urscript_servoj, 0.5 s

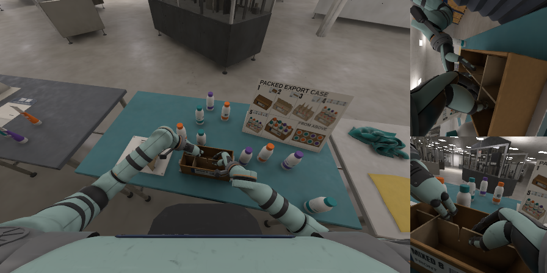R joints 2 25 -45 120 8 -65 100, 354 -43 72, 19 57 -80, 97 -22 8, 1, tips 13 32 105, 20 45 106, 6 45 106. L joints 23 26 -36 101 84 -76 -61, 402 38 75, 45 -20 -87, 39 92 -1, 1, tips 13 -32 105, 20 -47 106, 5 -45 105. Torso joints 406. Base. Head 0 53. Camera 70 0 649, 59 0 -80, 0 -100 0
servoj([0.0305, 0.4409, -0.7857, 2.0958, 0.1418, -1.1307, 1.7468]) # right
rq_move(252) # right
set_thumb([0.013, 0.032, 0.105]) # right
set_index([0.020, 0.045, 0.106]) # right
set_middle([0.006, 0.045, 0.106]) # right
servoj([0.3986, 0.4518, -0.6263, 1.7629, 1.4580, -1.3201, -1.0594]) # left
rq_move(252) # left
set_thumb([0.013, -0.032, 0.105]) # left
set_index([0.020, -0.047, 0.106]) # left
set_middle([0.005, -0.045, 0.105]) # left
set_torso([0.406])
set_base([0.000, 0.000, 0.0000])
set_head([0.0010, 0.9258])

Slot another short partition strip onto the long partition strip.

servoj([0.0307, 0.4404, -0.7863, 2.0945, 0.1406, -1.1294, 1.7467]) # right
rq_move(193) # right
set_thumb([0.013, 0.023, 0.105]) # right
set_index([0.020, 0.055, 0.106]) # right
set_middle([0.006, 0.055, 0.105]) # right
servoj([0.3988, 0.4512, -0.6264, 1.7612, 1.4580, -1.3196, -1.0609]) # left
rq_move(195) # left
set_thumb([0.013, -0.023, 0.105]) # left
set_index([0.020, -0.056, 0.105]) # left
set_middle([0.005, -0.055, 0.105]) # left
